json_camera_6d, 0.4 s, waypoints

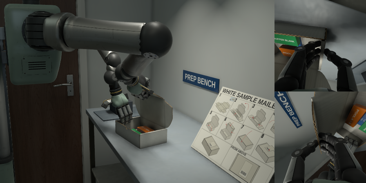R 35 -1 1337, 36 31 88, -49 86 -10, 0, tips 0 -13 145, 23 4 146, 0 5 147, -23 6 146. L -63 148 1462, 26 94 23, -51 -7 86, 7, tips 0 19 144, 23 -5 147, 0 -6 147, -23 -6 146. Base. Camera 1391, 0 -98 -21
{"right": {"position": [0.035, -0.001, 1.337], "rotation": [0.793, 0.397, -0.463, -0.493, 0.864, -0.103], "gripper": 0.000, "thumb": [0.000, -0.013, 0.145], "index": [0.023, 0.004, 0.146], "middle": [0.000, 0.005, 0.147], "ring": [-0.023, 0.006, 0.146]}, "left": {"position": [-0.063, 0.148, 1.462], "rotation": [-0.822, 0.345, -0.454, -0.505, -0.073, 0.860], "gripper": 0.007, "thumb": [0.000, 0.019, 0.144], "index": [0.023, -0.005, 0.147], "middle": [0.000, -0.006, 0.147], "ring": [-0.023, -0.006, 0.146]}, "base": [0.000, 0.000, 0.000]}

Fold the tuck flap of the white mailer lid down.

{"right": {"position": [0.035, 0.000, 1.337], "rotation": [0.792, 0.398, -0.462, -0.494, 0.863, -0.105], "gripper": 0.008, "thumb": [0.000, -0.017, 0.144], "index": [0.023, 0.009, 0.145], "middle": [0.000, 0.011, 0.146], "ring": [-0.023, 0.012, 0.145]}, "left": {"position": [-0.063, 0.149, 1.463], "rotation": [-0.822, 0.345, -0.453, -0.505, -0.074, 0.860], "gripper": 0.014, "thumb": [0.000, 0.023, 0.144], "index": [0.023, -0.010, 0.147], "middle": [0.000, -0.011, 0.146], "ring": [-0.023, -0.011, 0.146]}, "base": [0.000, 0.000, 0.000]}
